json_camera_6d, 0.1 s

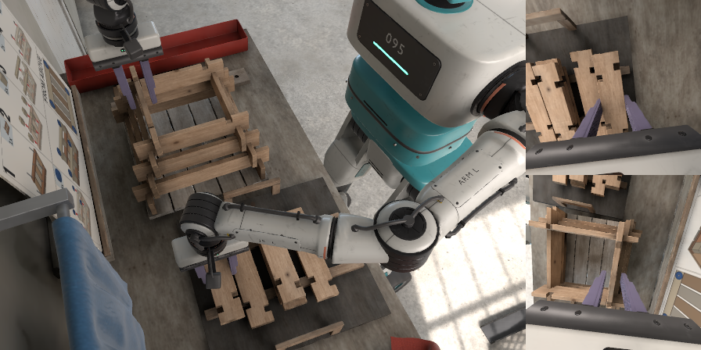R -259 -163 906, -1 55 83, -93 30 -21, 34. L -93 203 881, 1 53 85, -95 28 -17, 49. Base. Camera 1709, 1 -54 -84
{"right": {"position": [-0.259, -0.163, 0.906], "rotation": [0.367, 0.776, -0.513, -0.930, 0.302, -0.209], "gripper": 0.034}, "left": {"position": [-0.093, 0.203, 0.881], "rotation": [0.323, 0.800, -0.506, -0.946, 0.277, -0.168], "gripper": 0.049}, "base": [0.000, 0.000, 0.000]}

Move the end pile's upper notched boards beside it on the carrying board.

{"right": {"position": [-0.259, -0.172, 0.894], "rotation": [0.367, 0.777, -0.512, -0.930, 0.303, -0.209], "gripper": 0.034}, "left": {"position": [-0.110, 0.216, 0.891], "rotation": [0.331, 0.793, -0.511, -0.944, 0.273, -0.187], "gripper": 0.040}, "base": [0.000, 0.000, 0.000]}
